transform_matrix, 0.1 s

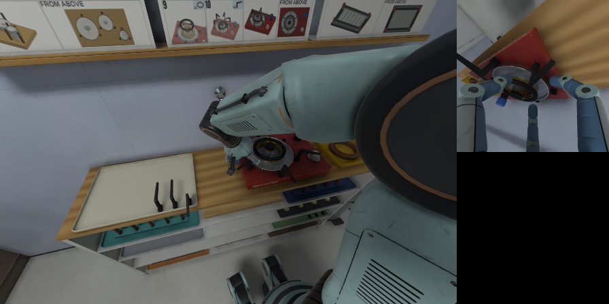R 410 -44 149, 17 -48 -86, 94 35 -1, 68, tips 0 -47 147, 35 20 147, -34 19 147. Base. Head -23 45. Camera 58 179 584, 65 -27 -71, -39 -92 0
matrix: -0.304 0.937 0.170 0.410 0.806 0.348 -0.478 -0.044 -0.508 -0.008 -0.862 0.149; gripper: 0.068; thumb: 0.000 -0.047 0.147; index: 0.035 0.020 0.147; middle: -0.034 0.019 0.147
base: 0.000 0.000 0.000
head: -0.395 0.784

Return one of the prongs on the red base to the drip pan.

matrix: -0.304 0.938 0.170 0.410 0.807 0.348 -0.478 -0.044 -0.507 -0.008 -0.862 0.149; gripper: 0.061; thumb: 0.000 -0.046 0.146; index: 0.032 0.018 0.146; middle: -0.030 0.017 0.146
head: -0.394 0.784
